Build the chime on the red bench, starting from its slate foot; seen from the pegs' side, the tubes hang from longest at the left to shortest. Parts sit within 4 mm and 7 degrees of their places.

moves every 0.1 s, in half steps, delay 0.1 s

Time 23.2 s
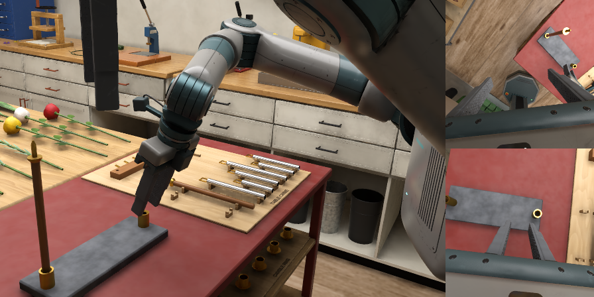C521 R467616470473595516551500586040e514540538 L462538393500600501466500594128e521498337

R577512613473500454500
R577512613474500456500
R576510611474500456500
R576508611474500456500
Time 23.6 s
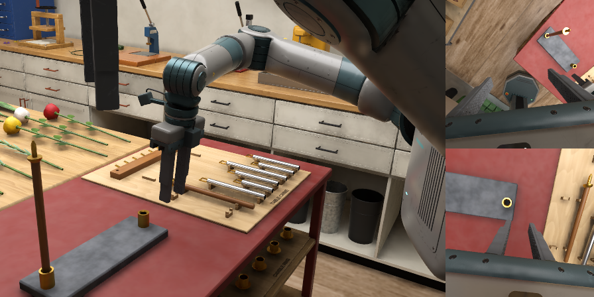C521 R478618486494600503551500586040e523545555 L463538393500600501466500594128e521498337

R573506610476500456500
R573506610476500456500e572536576
R575506609476500458500e568530565
R575510603477500459500
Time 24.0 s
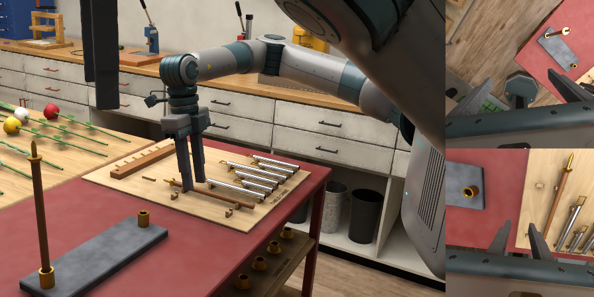C521 R491620507521597487551500586040e539552573 L462538393500600500466500594128e521498337

R571520585479500465500
R561530563484500472500
R546536534491500482500
R532532512497500491500
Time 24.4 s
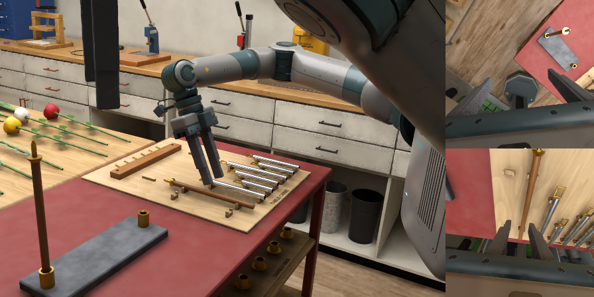C521 R501624519537590477552501586040e547558580 L463538393500600500466500594128e521498337

R519520500
hold
R504502499
hold
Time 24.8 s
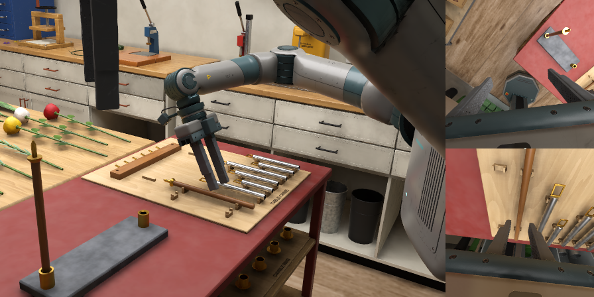C521 R503627519539589477551500586040e548560581 L463538393500600500466500594128e521498337

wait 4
R502498493
hold
hold
hold
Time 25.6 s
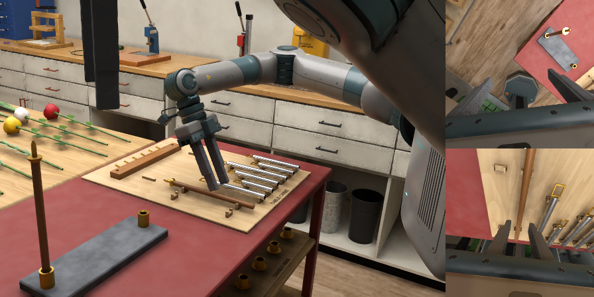C521 R503627518539589477551500586040e548560581 L462538393500600500466500594128e521498337

hold
R507508495500498500500
R512520491
R517534489
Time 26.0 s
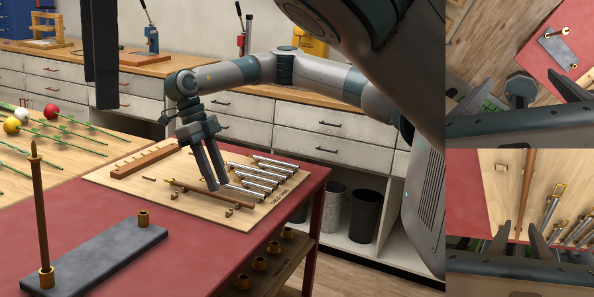C521 R504628518539589477551500586040e548560581 L463538393500600500466500594128e521498337

R521540486
R519538489
R516530490
R511518494
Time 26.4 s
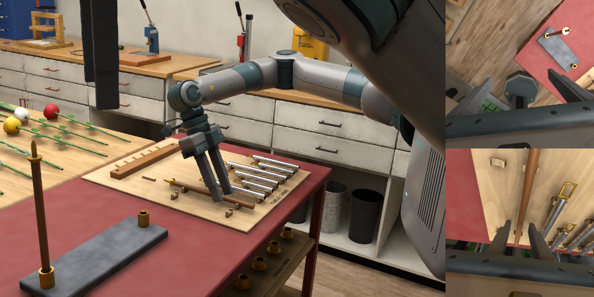C521 R506635516539589477551500586040e548563581 L462538393500600500466500594128e521498337

hold
hold
R501498497500500500460
R501498497
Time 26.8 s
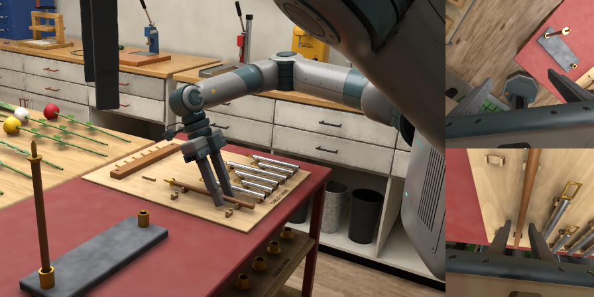C521 R507636516539589477551500586040e549564581 L462538393500600500466500594128e521498337

hold
hold
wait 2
R502478499e496488495
R501454497e500476500
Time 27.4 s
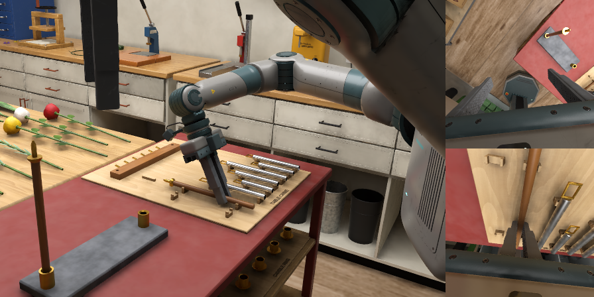C521 R507635516539589477551500586012e549563581 L462538393500600500466500594128e521498337

R499420496501500504500e497464497
R492398490505500507500e496450495
R475406477511500517500
R457430464516500528500
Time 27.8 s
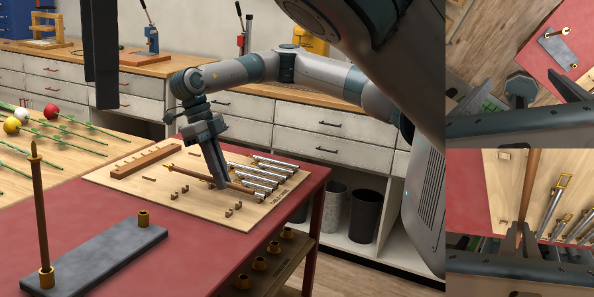C521 R505622515535591479551500586012e549556581 L463538393500600500466500594128e521498337

R445454454522500537500
R438468452525500540500
R438474452526500542500
R439476454524500544500
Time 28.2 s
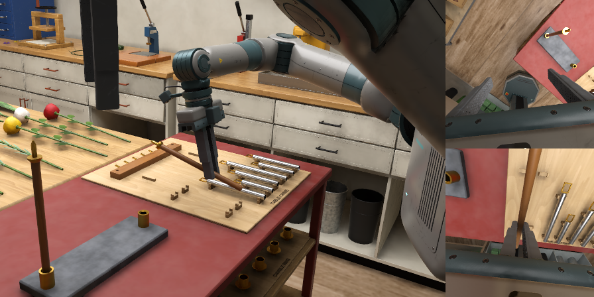C521 R495616507516598492551499586012e543549576 L462538393500600500466500594128e521498337

R439476456524500544500
R442476457524500544500
R443476459524500544500
R443474459524500544500e455466446
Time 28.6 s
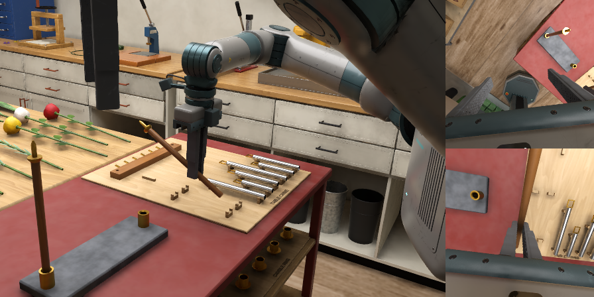C521 R485612501491599506551500586012e536544569 L463538393500600500466500594128e521498337

R445474460524500542500e456462443
R448474461526500542500e456464442
R450474463526500542500
R451474464526500544500
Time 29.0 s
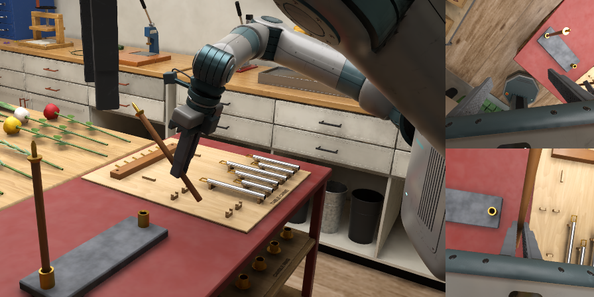C521 R477609495471594518551500586012e531539562 L462538393500600500466500594128e521498337

R452472466524500544500
R454472468524500544500
R456472467524500544500
R457472469526502544500
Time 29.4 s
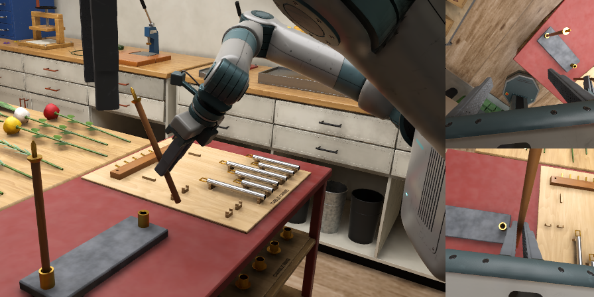C521 R468604489447578532551500586012e522535548 L462538393500600500466500594128e521498337

R459472470526502542500
R463474473525500540500e462480412
R467482474522500539500e467470410
R475492477520500533500e473466412
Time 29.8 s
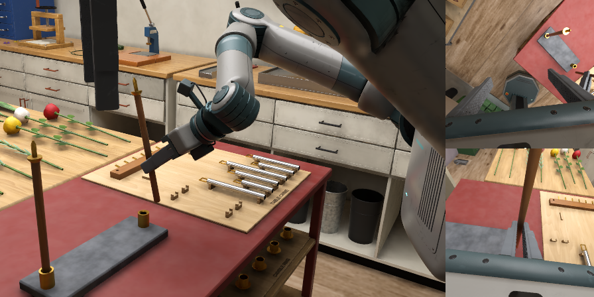C521 R462601485433561542552500585012e517533538 L462538393500600500466500594128e521498337

R484510485514500522500e479472425
R491522493
R497520499502500506500
R501512502501500502500
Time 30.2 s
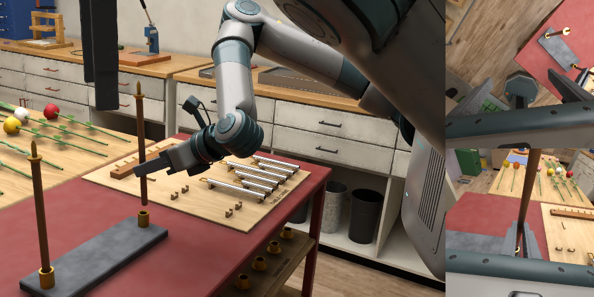C521 R459603482426549546552500585012e513529525 L462538393500600501466500594128e521498337

R503504503
hold
hold
hold
hold
